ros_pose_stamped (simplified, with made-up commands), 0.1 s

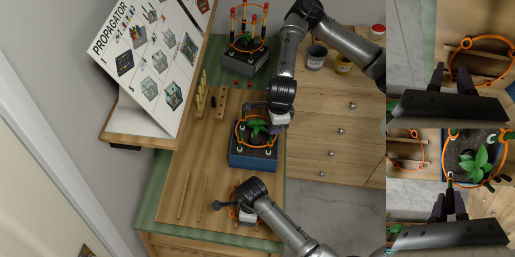R 464 -130 232, 1 0 -100, 0 -100 0, 18. L 586 103 63, 0 1 -100, -26 -97 -1, 30. Base. Camera 726 545 1093, 1 -63 -77, -100 7 -7
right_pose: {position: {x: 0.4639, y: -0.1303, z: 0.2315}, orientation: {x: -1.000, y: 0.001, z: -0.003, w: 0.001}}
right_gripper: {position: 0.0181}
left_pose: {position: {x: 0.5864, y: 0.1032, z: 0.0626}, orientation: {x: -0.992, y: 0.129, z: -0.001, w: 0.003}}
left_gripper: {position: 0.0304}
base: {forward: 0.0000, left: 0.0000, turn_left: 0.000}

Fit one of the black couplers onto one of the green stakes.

right_pose: {position: {x: 0.4633, y: -0.1311, z: 0.2195}, orientation: {x: -1.000, y: 0.001, z: -0.004, w: 0.002}}
right_gripper: {position: 0.0000}
left_pose: {position: {x: 0.5862, y: 0.1030, z: 0.0627}, orientation: {x: -0.992, y: 0.129, z: -0.001, w: 0.003}}
base: {forward: 0.0000, left: -0.0001, turn_left: 0.000}
